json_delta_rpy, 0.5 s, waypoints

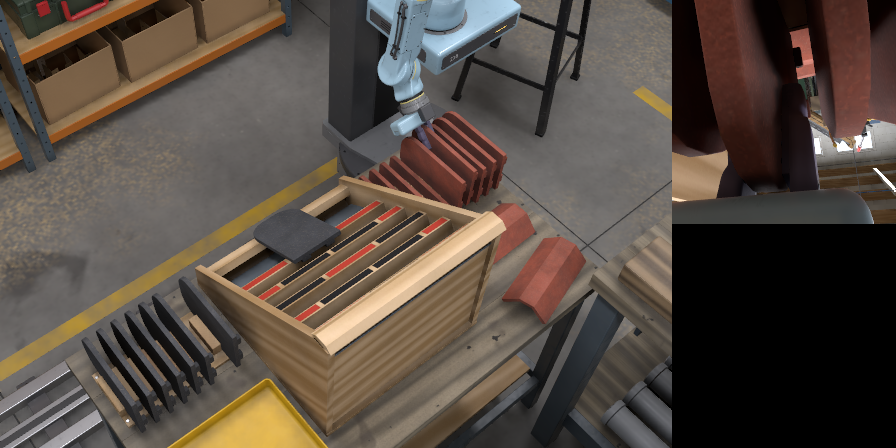R 390 -332 110, 70 -1 -71, 2 100 0, 11. Base. Camera 1323 -1449 1723, -44 39 -81, 64 77 2

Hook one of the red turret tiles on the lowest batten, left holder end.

{"arm": {"position": {"x": -50.1, "y": 0.2, "z": 96.1}, "rotation": {"roll": -3.2, "pitch": -1.1, "yaw": 0.3}, "grip": 0.00}, "base": {"forward": 0.0, "left": -0.2, "turn_left": 0.0}}
